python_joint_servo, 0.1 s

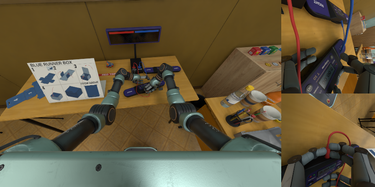R joints 41 -7 53 26 -104 -108, 571 -59 24, -21 49 -85, -40 75 53, 5, tips 0 -12 129, 12 9 130, -12 10 130. L joints 40 -11 47 43 -65 77, 682 -42 48, 31 -75 -59, -27 -66 70, 59, tips 0 39 137, 12 -37 138, -12 -38 138. Torso joints 659. Base. Head 0 55. Camera 127 0 650, 57 0 -82, 0 -100 0
right.servo_j([0.718, -0.124, 0.930, 0.448, -1.816, -1.887])
right.gripper.move(0.005)
right.move_thumb(0.000, -0.012, 0.129)
right.move_index(0.012, 0.009, 0.130)
right.move_middle(-0.012, 0.010, 0.130)
left.servo_j([0.701, -0.188, 0.827, 0.746, -1.139, 1.338])
left.gripper.move(0.059)
left.move_thumb(0.000, 0.039, 0.137)
left.move_index(0.012, -0.037, 0.138)
left.move_middle(-0.012, -0.038, 0.138)
torso.move(0.659)
base.move(0.000, 0.000, 0.000)
head.move(-0.002, 0.961)

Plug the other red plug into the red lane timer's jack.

right.servo_j([0.717, -0.124, 0.932, 0.447, -1.816, -1.888])
right.gripper.move(0.023)
right.move_thumb(0.000, -0.021, 0.131)
right.move_index(0.012, 0.020, 0.131)
right.move_middle(-0.012, 0.020, 0.131)
left.move_index(0.012, -0.038, 0.139)
